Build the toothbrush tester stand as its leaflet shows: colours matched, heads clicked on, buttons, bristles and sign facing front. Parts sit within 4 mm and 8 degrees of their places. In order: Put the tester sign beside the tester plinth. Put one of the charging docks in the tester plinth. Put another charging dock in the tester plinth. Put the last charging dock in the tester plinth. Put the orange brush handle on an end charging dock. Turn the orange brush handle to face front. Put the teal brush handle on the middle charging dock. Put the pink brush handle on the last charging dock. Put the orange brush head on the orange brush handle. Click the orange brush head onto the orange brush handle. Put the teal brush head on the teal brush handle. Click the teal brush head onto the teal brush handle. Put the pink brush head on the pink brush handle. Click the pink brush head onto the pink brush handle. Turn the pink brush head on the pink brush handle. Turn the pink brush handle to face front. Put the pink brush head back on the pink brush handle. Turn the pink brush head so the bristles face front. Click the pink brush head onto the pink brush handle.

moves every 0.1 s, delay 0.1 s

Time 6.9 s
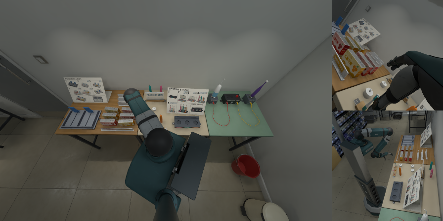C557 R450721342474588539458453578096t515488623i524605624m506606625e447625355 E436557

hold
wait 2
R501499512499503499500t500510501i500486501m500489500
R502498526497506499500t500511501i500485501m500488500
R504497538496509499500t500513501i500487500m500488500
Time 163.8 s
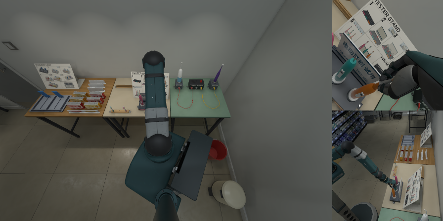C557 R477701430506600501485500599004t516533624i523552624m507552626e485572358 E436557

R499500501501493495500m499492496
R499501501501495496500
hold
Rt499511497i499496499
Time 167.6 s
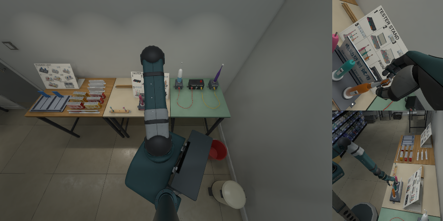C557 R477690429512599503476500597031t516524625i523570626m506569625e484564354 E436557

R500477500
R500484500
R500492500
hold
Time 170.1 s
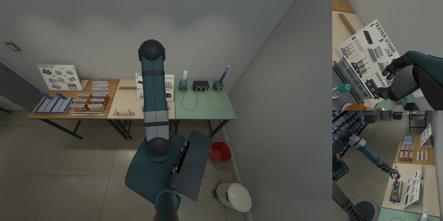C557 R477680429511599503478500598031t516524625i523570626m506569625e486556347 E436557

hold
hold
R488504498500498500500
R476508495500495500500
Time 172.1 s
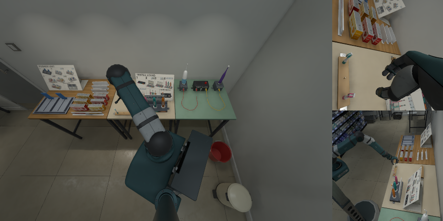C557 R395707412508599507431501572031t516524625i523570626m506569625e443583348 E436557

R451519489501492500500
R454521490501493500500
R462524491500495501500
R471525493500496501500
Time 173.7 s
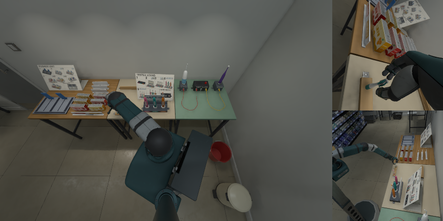C557 R366737406507599508421500561031t516524625i523570626m506569625e430619343 E436557

R500520500
R500516500
R500510500
hold
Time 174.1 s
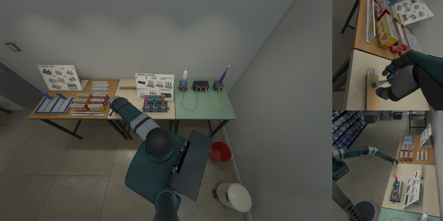C557 R366745406507599508421500561031t516524625i523570626m506569625e431630342 E436557

hold
hold
Rt499506500i500494500m500495500
hold
Rt500506500i500494500
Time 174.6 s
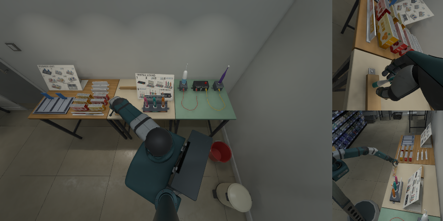C557 R366745406506599508421500561026t515526625i523567626m506567625e432631342 E436557

Rt500505500i500494500m500495500
Rt500505500i500494500m500495500
Rt500505499i500494499
Rt500505499i500494499m500495500
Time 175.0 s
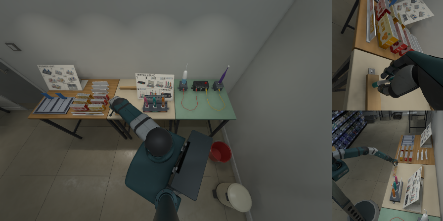C557 R366745406506599509421500561013t515533625i524560626m506561625e432631342 E436557

Rt500505500i500494500m500495500
Rm500495500
Rt500503500i500495500m500495500
Rt500501500i500497500m500499500
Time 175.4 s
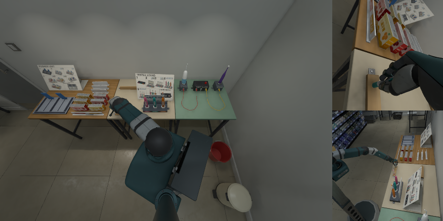C557 R366745406506599509421500561003t515537625i524554626m506556626e432631342 E436557

Rt500504499i500498499m500498499
Rt500505498i499498499m500498498
Rt500507498i499497499m500496498
hold
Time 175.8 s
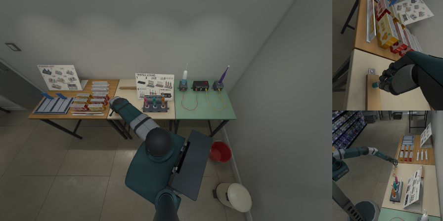C557 R366745406506599509421500561000t515539624i524552626m506556625e432631342 E436557

R501498500t500505499
R501488500
R502477500
R508470503500501500500
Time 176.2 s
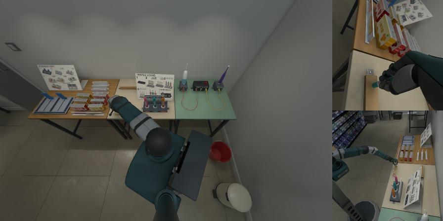C557 R366742406506599509421500561000t515539624i524552626m507556626e431628342 E436557

R516468507500502500500
R525468512500504500500
R532469515499505499500
R538471518499507499500
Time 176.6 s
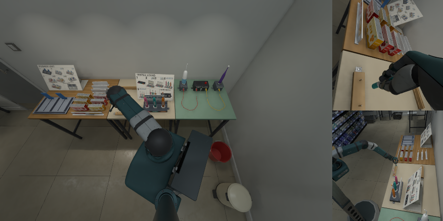C557 R374728410506599509424499565000t515539624i524551626m507556625e433610346 E436557

R543472519500508500500
R545473520500508500500
R545474521499508499500
R545474521499508499500
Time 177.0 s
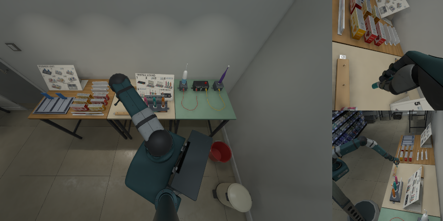C557 R392716417507599508432499573000t515539624i524551626m507556625e441595350 E436557

R544474520500508499500
R545473521500508499500
R545474521500508499500
R545474521500508500500
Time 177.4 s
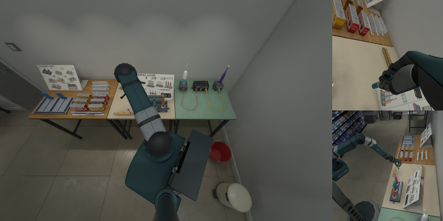C557 R412704426509599507441500581000t515539624i524551626m507556625e451583353 E436557

R545474520499508500500
R542475519499508499500
R538479517500507500500
R530483514500505500500
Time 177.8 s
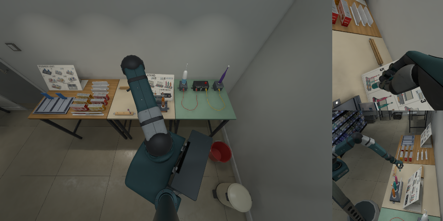C557 R430693434510599505451500587000t515539624i524551626m507556625e461574354 E436557

R521488510500503499500
R512494505500502500500
R504498502500501500500
hold
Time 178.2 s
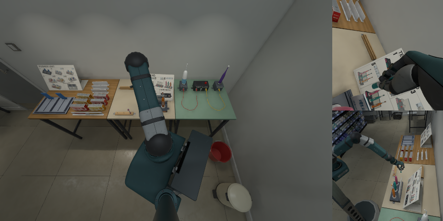C557 R437689437510599505456500590000t515539624i524551626m507556625e466571354 E436557

hold
B499500500
B491500500
B477500500
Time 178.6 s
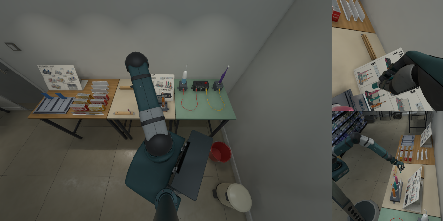C557 R438689438510599505456500590000t515539624i524551626m507556625e467571354 E436557

B462500500
B452500500
B448500500
B450500501
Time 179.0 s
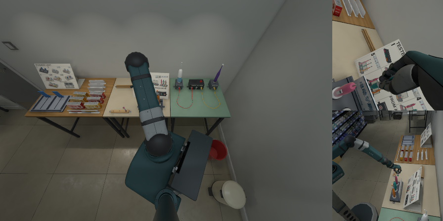C557 R438689438510599505456500590000t515539624i524551626m507556625e464571356 E436557

B458500501
B471500500
B487500500
hold
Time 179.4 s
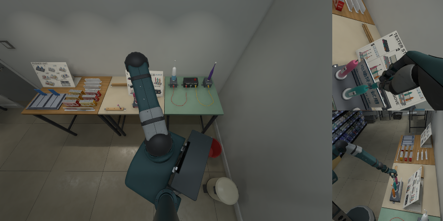C557 R437688438510599505456500590000t515539624i524551626m507556625e465571355 E436557

hold
hold
hold
hold
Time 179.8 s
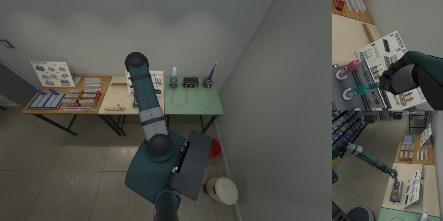C557 R438689438510599505456500590000t515539624i524551626m507556625e467571354 E436557

hold
Rt501505498i500498499m499495498
hold
hold
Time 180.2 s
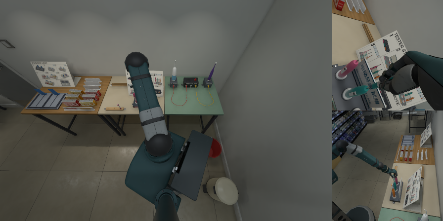C557 R438689438510599505456500590000t515539624i524551625m506555625e467571354 E436557

R501505500501501501500
R501509500503502502500
R502511499503502503500
R502510499503502503500i499498499m500497499
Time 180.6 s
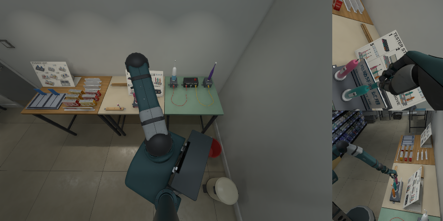C557 R438691438508599507457497590000t516540624i524551625m506555625e467572355 E436557

hold
hold
R500500500500500500500
hold
R500498500
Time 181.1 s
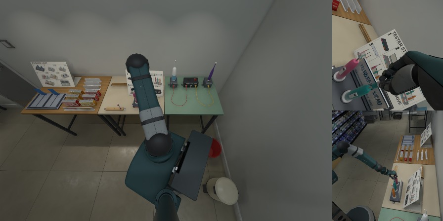C557 R438693438506599509459494591000t516540624i524551625m506555626e467573356 E436557

R496490502
R490482505500499500500
R479484510500497500500
R467491515501495500500
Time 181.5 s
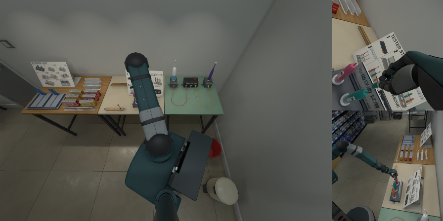C557 R435688440506599510458494590000t516540624i524551625m506555626e466572355 E436557

R461500518501494499500
R461504519501494499500
R469505515501496500500
R478504509501497500500
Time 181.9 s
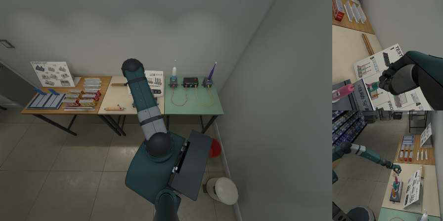C557 R419688447506599511450494586000t516540624i524551625m506555626e460579356 E436557

R488502504
hold
hold
hold
B496500500
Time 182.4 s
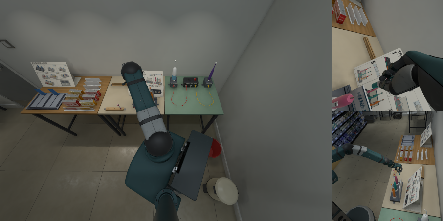C557 R415689449506599511448493585000t516540624i524551625m506555626e458584357 E436557

B483500500
B468500500
B457500500
B453500500
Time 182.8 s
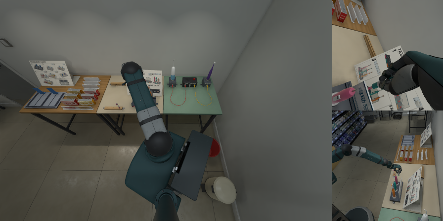C557 R416690449506599511448494585000t516540624i524551625m506555626e459584356 E436557

B458500500
B471500500
B488500500
hold
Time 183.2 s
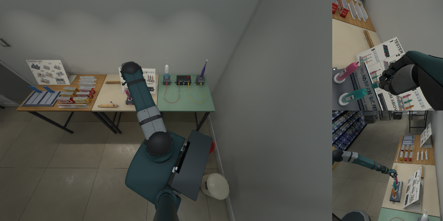C557 R414689449506599512448493585000t516540624i524551625m506555626e456584357 E436557

hold
R499505500500498499500 B499500500
R501509499501497498500
R500511499501496497500
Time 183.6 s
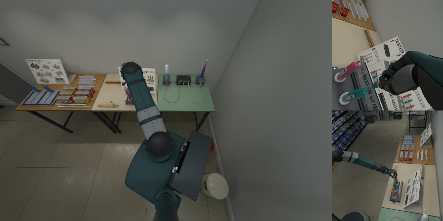C557 R415690449507599512447494585000t516540624i524551625m506555626e458585357 E436557

R497511500501496497500
R497507501
hold
hold
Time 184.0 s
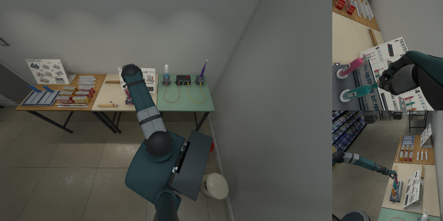C557 R414694449510599513443494582000t516540624i524551625m506555626e457588358 E436557

hold
hold
hold
R500500500
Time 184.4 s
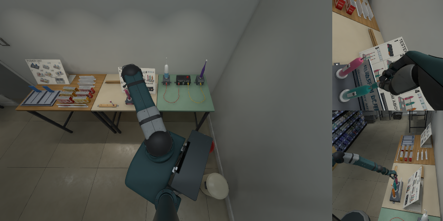C557 R414694449510599513443494582000t516540624i524551625m506555626e457588358 E436557

hold
hold
R501499499
R502498499
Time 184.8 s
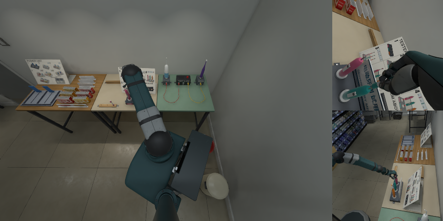C557 R414694449510599513443494582000t516540624i524551625m506555626e456588358 E436557

hold
hold
hold
R500501499
R501501499
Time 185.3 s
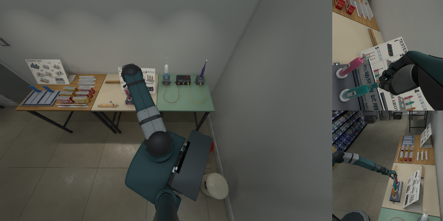C557 R415694449510599514443494582000t516540624i524551625m506555626e457587358 E436557

R501502499500501501500
R500503500
R500504500500500500500
R500503500
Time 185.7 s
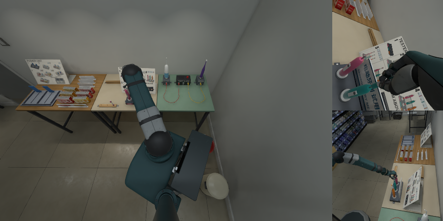C557 R415695449509599513444494583000t516540624i524551625m506555626e457588358 E436557

hold
R500500500
hold
hold
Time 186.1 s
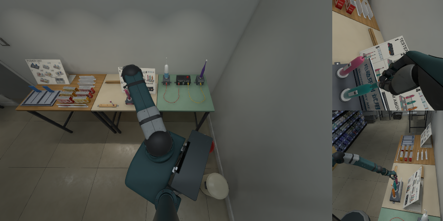C557 R415696449509599513444494582000t516540624i524551625m506555626e457588358 E436557

R500502500
R500505500
R500506500
R500507500t500504499m500497499
